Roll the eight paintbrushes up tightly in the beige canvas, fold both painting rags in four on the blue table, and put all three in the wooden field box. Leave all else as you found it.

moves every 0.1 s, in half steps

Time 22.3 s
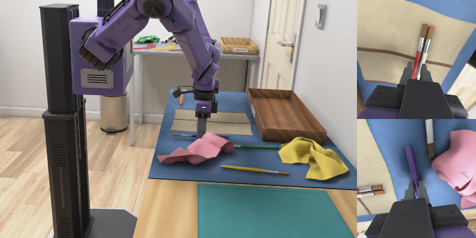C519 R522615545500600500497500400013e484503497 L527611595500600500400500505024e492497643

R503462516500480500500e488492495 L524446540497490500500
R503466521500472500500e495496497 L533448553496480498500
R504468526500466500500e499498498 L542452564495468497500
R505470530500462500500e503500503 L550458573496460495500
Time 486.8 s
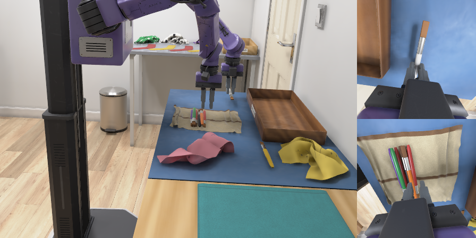C519 R531606593501600501600499496020e510496533 L561610664501600500400501504013e502501693

R553472393498500501503 L439468418e495450476
R553480390498498501500 L439474415e498458470
R553486390 L438480413e501464465
R553492390 L438486411e504466456
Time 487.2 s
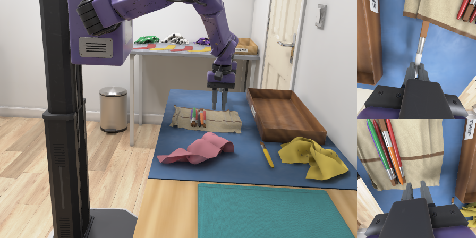C519 R540601575500600501600500497023e507495518 L551605650501600500400501504013e502493688

R553498390 L440488409e505468451
R554502389 L440492409e507472444
R554506389 L440494409e506476439
R556508390 L440498409e507480435
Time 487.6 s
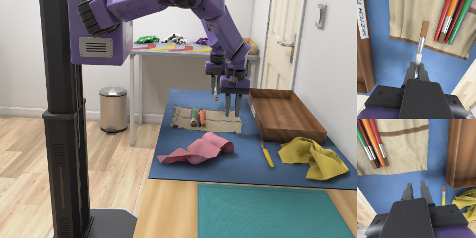C519 R550601557500600501600500497023e503498506 L540604634500600500400500504013e503488679

R556512393 L442500410e506484431
R556516393 L444504408e507488425
R557522395499498498500 L445508407e505494424
R560526395 L447512406e504498419
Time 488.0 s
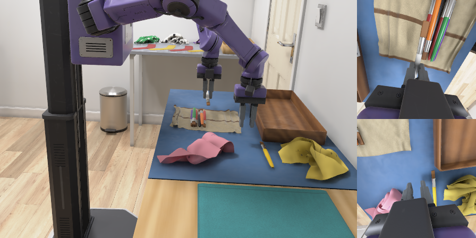C519 R558603541500600501600500497023e501503499 L532604621500600500400500504013e504485666

R558532399 L448514407e503504418
R554538413 L456518416e502510424
R547540430 L465520427e503516436
R536534453 L478518447
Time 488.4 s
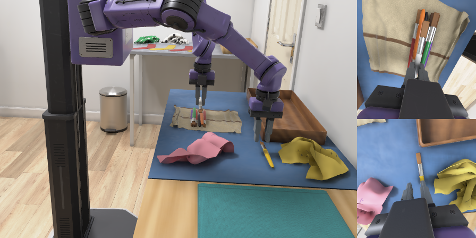C519 R569610523500600501600500498023e502511498 L524607604500600500400500504013e505487653

R523526472 L487514464
R512514489
L496504493
R503500500
